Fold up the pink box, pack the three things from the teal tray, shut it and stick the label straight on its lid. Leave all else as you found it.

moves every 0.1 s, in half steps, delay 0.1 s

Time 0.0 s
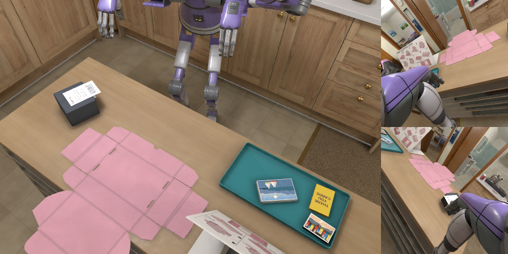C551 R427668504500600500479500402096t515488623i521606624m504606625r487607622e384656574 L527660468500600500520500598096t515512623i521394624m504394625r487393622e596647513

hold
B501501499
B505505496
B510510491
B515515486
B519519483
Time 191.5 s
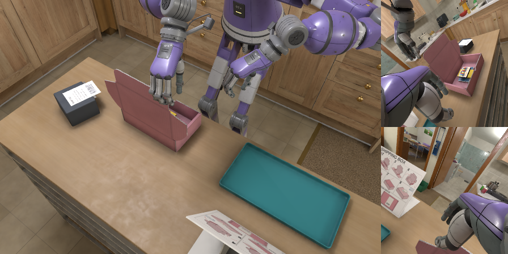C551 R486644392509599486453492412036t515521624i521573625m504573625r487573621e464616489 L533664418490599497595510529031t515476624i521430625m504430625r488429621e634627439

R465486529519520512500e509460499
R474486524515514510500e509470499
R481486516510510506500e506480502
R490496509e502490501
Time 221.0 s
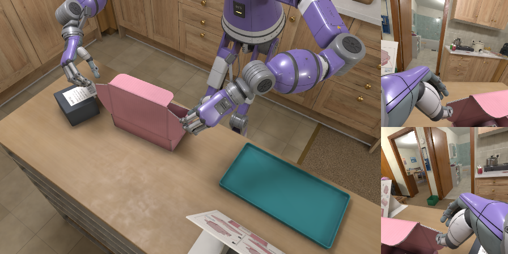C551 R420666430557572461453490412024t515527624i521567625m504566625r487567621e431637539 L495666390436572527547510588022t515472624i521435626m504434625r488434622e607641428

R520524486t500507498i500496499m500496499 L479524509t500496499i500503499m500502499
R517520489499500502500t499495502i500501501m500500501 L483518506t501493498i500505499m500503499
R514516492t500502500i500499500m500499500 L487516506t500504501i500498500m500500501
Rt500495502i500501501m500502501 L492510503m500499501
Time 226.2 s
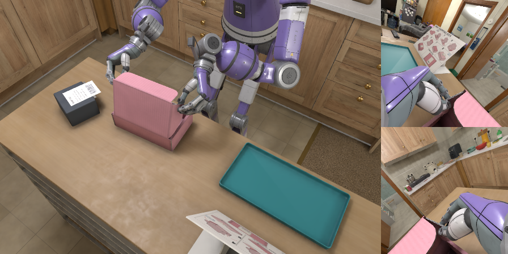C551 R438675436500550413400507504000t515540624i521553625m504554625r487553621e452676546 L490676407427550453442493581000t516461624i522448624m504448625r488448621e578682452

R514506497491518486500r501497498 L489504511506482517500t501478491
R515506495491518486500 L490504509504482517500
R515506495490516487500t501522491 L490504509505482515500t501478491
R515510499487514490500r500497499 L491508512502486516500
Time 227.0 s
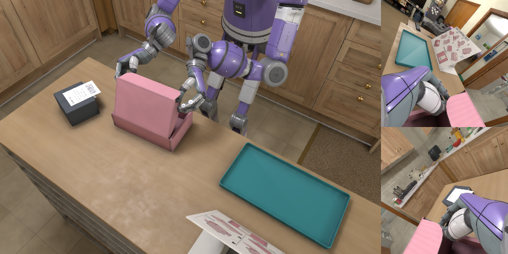C551 R442679438485533407405520523000t515540625i521553625m504555625r487554621e463685544 L489679412430534437429479567000t515462625i521448624m504446625r487448621e571687462

R514534514479498509500e530522544 L505532519480502512500e532524540
R512538513479498509500e546528541 L504534519480504512500i500506498r501503498e532518529
R511536511482496508500e553528535 L502532516482504512500e529514526
R510532508487496506500e547522527 L502528511487504510500e521514529
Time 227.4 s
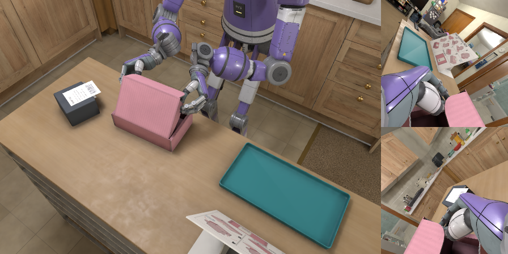C551 R444684441482518403403516520000t514540625i521553625m504555625r487555622e470689553 L491684416428518433431484570000t515461624i521448624m504446626r488448621e577691468

R507524505490498505500e538516517 L501520509491502507500m501511494r500501500e513510527
R506516500495498502500e522508509 L498512506e507506516
R505510498t503522491r501495497 Le503504508
L496502500500504500500
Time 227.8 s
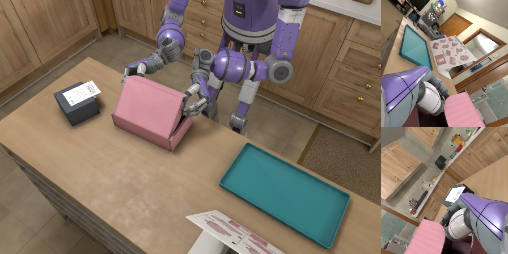C551 R445687443482510402403513519000t514540625i521553625m504555625r487555622e477693557 L492687417428511432431486571000t515461624i522448624m504446626r488448621e580694473

hold
Rm500494498r500497499 Lt502481493i499506498m500511495
Rt503518494i499491497m500496499r500498499 L496500500502502501500t501491497i499503499m500505498
Rt503515495i500493497m500497499 Lt500501500i500499500m501500500r500499500
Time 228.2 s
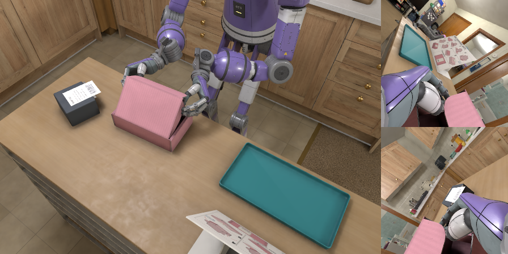C551 R445687443482510402403513519000t514540625i521553625m504555626r487554621e478693557 L492687417427511432431486572000t515462624i522448625m504446626r488448621e580694474

Rt503513496i500494498 Lm501499500
Rt502512496i500494498r501499499 Lt500501500i501498500m500498500r500498500
Rt502511496i499495498 Lt500502500i500498500m500498500r500497500
Rt501510496r501500500 Lt500504500i500497500m500496500r500496500
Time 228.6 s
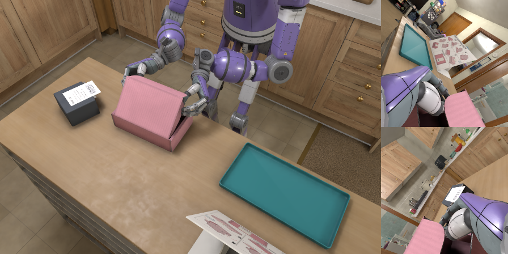C551 R445687443482511402403514519000t515540625i522554626m504556626r488554620e478693557 L492687418427511433432486572004t515463625i522445625m504444626r488447621e580694474

Rr500501500 Lt500505500i500493500m500493499r500492500
Rt501509497m500497499 L498500499i499493501
Ri500496499 Li499494501m500496499
Li499498500r500498501
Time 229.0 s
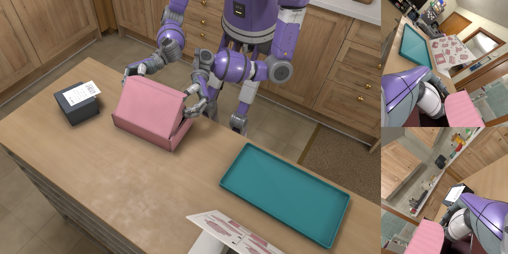C551 R445687442483511402403514519000t515539625i521554625m504556626r488555620e478693557 L491687418427511433432485572016t514468625i521437625m504437625r488439621e580694474

R501504498504502501500t502509497r500501500 L511500521501494496500i500501500m499500499
R503504499505508504500e526508489 L526502549502488490500i500502500r500499501
R503504499506512507500t501509497r500502501 L551496541503488482500m500502499
R502502501507512509500e539512483 L575484505504494474500t500502500i500500499m500501500r500498500
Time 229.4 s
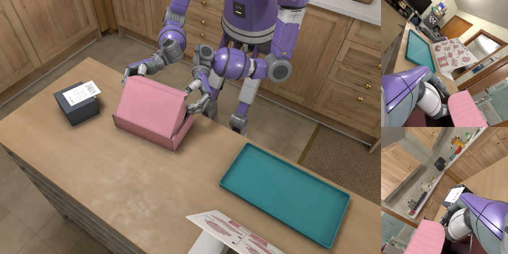C551 R445687442479512403403512523000t516540624i522554626m504556626r488556620e479694556 L495688424431515430428488568017t515468625i521437626m503435625r488437622e581695477

R503502499505512508500 L573478479505500472500t500504500i500497500m500498501r500497500
R503502499504512506500 L547478478506502474500t500501500i500499500m500500501r500499500
R502502501503508503500 L527480480504504478500t500506500i500494500m500495500r500495500e517490472
L520480482503504480500m500495500r500495500e512490470
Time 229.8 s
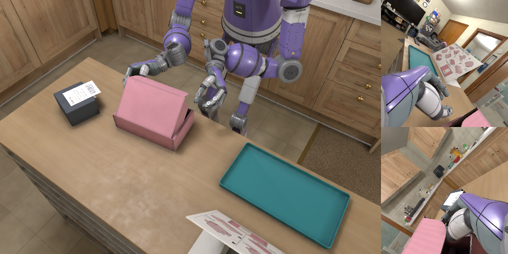C551 R445687443470514406405506531000t516540624i522554626m504556626r488557621e486696552 L508684421435531430427499568020t515471625i521436625m504435625r488435622e589694475

L514480486505504481500i500495500e501490475
L505478493506502479500
L498476495506502479500
L495476496506504479500
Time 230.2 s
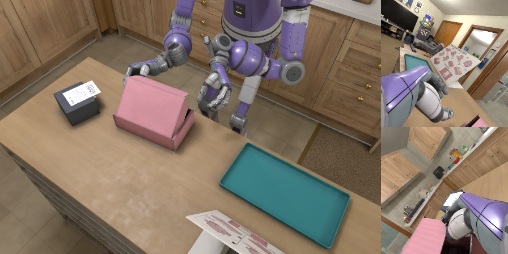C551 R445687443470514406405505531000t516540624i522554626m504555626r488557621e486696552 L510680418439543433429508570031t514476625i521430625m504430625r488430622e590692470

L495476496507504481500
L495476496507504481500e469500503
L495476496508504479500e464506514
L495478496508504479500e459506516
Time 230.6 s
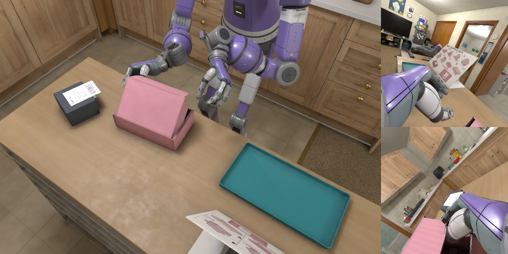C551 R445687443470514406405505531000t516540624i522554626m504555626r488557621e486696552 L509675417444554438433514573031t514476625i521430625m504430625r488430622e584691468

L495478496508504479500e463500503
L495476496507504481500
L497474497507504481500
L497478497509504482500
